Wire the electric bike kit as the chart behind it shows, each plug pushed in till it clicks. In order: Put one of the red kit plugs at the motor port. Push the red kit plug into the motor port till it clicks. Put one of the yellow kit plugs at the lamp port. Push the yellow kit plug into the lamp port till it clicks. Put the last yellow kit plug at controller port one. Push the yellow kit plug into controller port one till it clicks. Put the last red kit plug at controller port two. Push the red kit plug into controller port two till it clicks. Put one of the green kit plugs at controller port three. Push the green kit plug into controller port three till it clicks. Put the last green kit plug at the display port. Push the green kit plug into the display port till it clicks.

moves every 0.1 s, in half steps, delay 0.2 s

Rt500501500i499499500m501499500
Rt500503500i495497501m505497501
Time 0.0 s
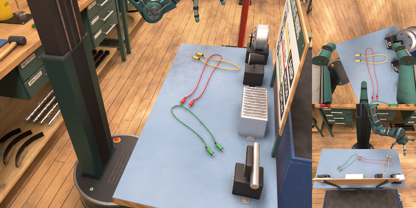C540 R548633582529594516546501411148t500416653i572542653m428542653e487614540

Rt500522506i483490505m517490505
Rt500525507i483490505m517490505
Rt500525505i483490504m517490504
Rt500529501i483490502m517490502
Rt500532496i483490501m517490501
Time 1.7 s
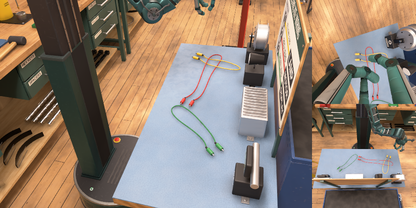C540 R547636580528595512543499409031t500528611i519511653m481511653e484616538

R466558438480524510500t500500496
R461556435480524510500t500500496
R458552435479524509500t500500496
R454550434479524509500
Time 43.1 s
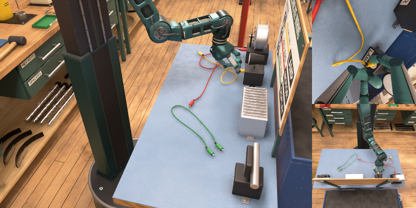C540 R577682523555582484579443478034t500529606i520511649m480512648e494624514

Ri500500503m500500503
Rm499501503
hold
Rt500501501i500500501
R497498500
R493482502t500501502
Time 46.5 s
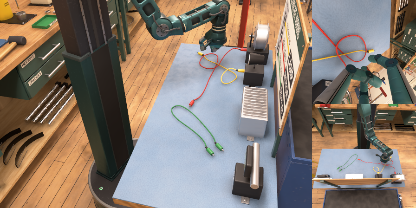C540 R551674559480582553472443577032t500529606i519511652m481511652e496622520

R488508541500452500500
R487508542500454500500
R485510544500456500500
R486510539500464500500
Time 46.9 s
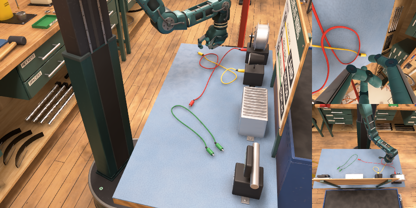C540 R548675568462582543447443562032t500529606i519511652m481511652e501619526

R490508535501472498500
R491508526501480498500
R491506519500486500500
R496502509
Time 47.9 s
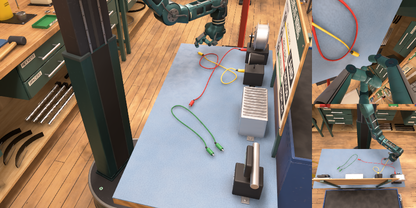C540 R545678576453582532433443547032t500529606i519511652m481511652e504615533

R504518501500512500500
R507524500500522500500
R507526500501528498500
R504528501501528498500
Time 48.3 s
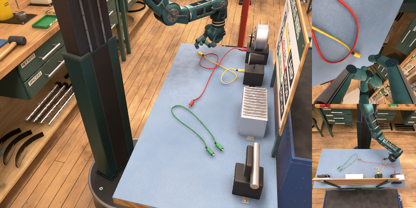C540 R546681577456582536437443553032t500529606i519511652m481511652e504615532

R504530501500526500500
R503534502500516500500
R503536502500506500500
R503528502
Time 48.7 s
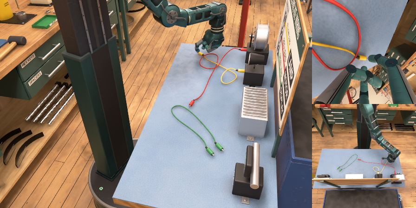C540 R547688577463582544447443563032t500529607i519511652m481511652e503616531

R503516500
R501508498
hold
hold
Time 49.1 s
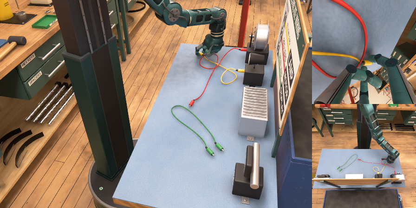C540 R547692578463582544448442563032t500529606i519511653m481511652e505614532

hold
hold
hold
hold
R500498500i501500500
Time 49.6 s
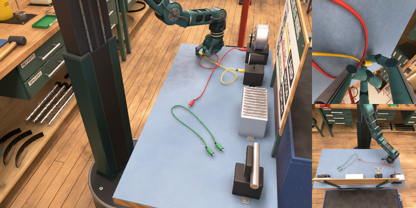C540 R547692577463582544447443563032t500529606i519511652m481511652e505614532

hold
hold
hold
hold
Ri499500500
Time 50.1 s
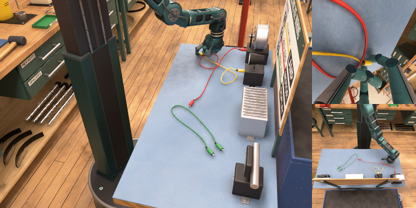C540 R547692577463582544447443563032t500529606i519511653m481511652e505614532

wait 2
Ri490494498m511494497
Ri485491492m515491492
Ri485492492m515492492
Ri486492491m514492491
Ri486492491m514492491
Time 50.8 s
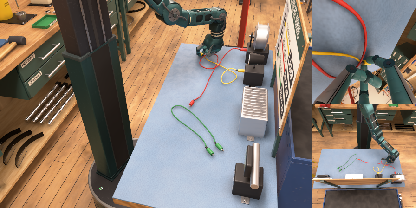C540 R547692577463582544447443563021t500529607i512507650m488507649e505614532

hold
hold
Rt500500497
hold
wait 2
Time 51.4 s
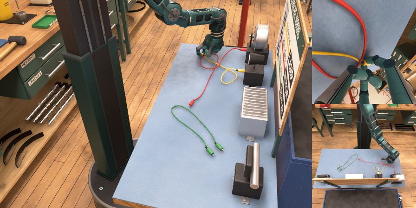C540 R547692577463582544447443563021t500529605i512507650m489507649e505614532

hold
R488494503
R474488506
R454484491500498500500
R441482469500492500500
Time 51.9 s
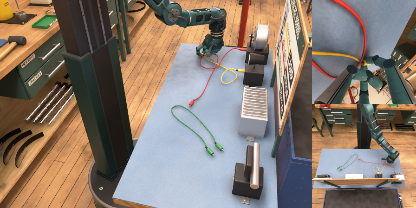C540 R546691578463582544447443563021t500529604i512507650m489507649e502616532

R435486443500476500500
R438490422502464501500
R447494409500470503500
R457496399500484503500
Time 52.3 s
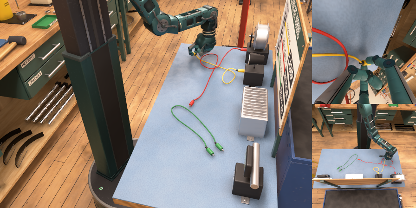C540 R534688569459582539440443556021t500529604i512507650m489507649e488625523

R469496396500502500500
R479494393500514500500
R489492393499520502500
R496492393499522502500
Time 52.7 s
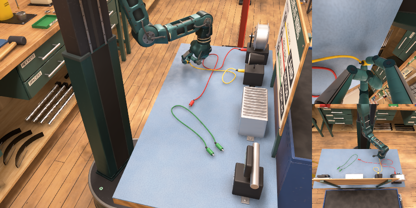C540 R525686545457582538437443553021t500529604i512507650m489507649e476630512

R501490407499532502500
R506488420499544502500
R510488433500550500500
R508488441498550499500
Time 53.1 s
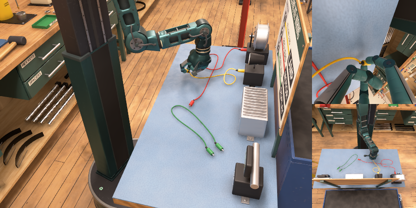C540 R525684526464582546449442564021t500529604i512507650m489507649e471631508

R506490448497550500500
R505490452499550502500
R506490458499552502500
R506490458500552500500
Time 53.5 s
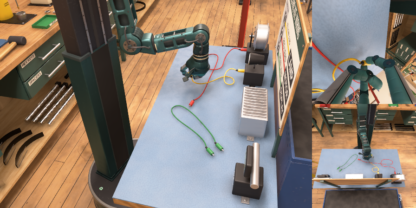C540 R527682514484582555477442578021t500529604i512507650m489507649e467631506

R505492459500550500500
R504492464499550502500
R506490465499550502500
R508490466500550500500
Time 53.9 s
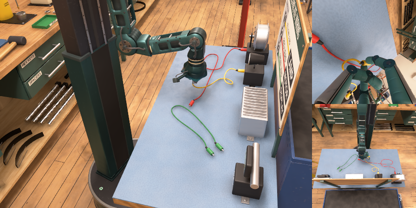C540 R529680505506582558508442581021t500529604i512507650m489507649e465631506

R508490469500550500500
R508490469500550500500
R510490470499550502500
R511492471499550502500
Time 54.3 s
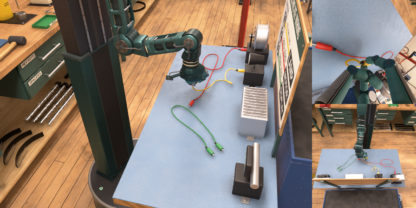C540 R532678498527582551538442572021t500529604i512507650m489507649e463631506

R513492472500550500500
R513490472498550499500
R514490471500550497500
R516492472498550496500
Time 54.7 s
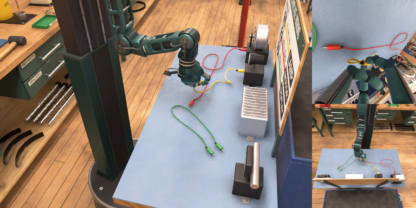C540 R535676491543582538562443553021t500529604i512507650m489507649e462631507

R517492470499550494500
R518492469498550493500
R519494467498552493500
R522494467500550493500
